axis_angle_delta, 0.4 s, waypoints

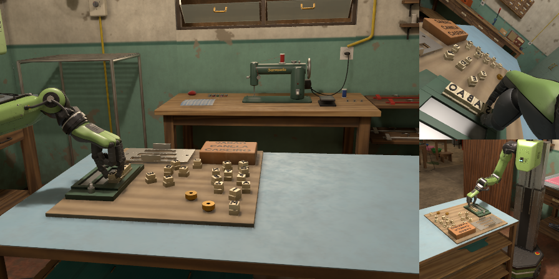R 450 -299 55, 12 -7 -99, 94 -33 13, 7, tips 15 31 124, 16 62 126, 6 43 71, -10 41 63. Base. Camera 576 -1283 407, 12 95 -27, 99 -13 -3

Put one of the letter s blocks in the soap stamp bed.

position: 0.4 0.3 -0.5; rotation: -0.24 0.97 0.02 6.8; gripper: 0.0; thumb: 0.1 0.4 -0.1; index: 0.0 -0.4 -0.1; middle: 0.0 0.0 0.0; ring: 0.0 0.0 0.0
base: 0.0 0.0 0.0
